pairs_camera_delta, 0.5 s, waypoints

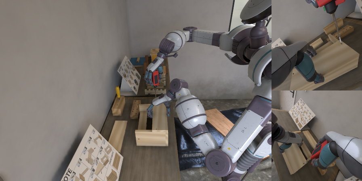R 132 -61 1214, 10 86 49, -90 29 -33, 35, tips 21 29 153, 30 84 155, 6 85 154. L 160 159 1176, 8 87 48, 99 -2 -13, 88, tips 22 -4 153, 30 -112 155, 6 -113 154. Base. Camera 1704, -9 -87 -49

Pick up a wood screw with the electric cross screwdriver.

R: position x=+0 y=+3 z=+2 grip=-15 thumb thumb_x=+3 thumb_y=+40 thumb_z=-14 index index_x=-1 index_y=-27 index_z=-9 middle middle_x=+0 middle_y=-15 middle_z=-5 | L: position x=+1 y=+2 z=+1 rotation rx=-0.1 ry=+0.0 rz=-0.2 grip=-14 thumb thumb_x=+4 thumb_y=-44 thumb_z=-5 index index_x=-1 index_y=+29 index_z=-2 middle middle_x=+0 middle_y=+15 middle_z=-1 | base forward=+0 left=+0 turn_left=+0.0
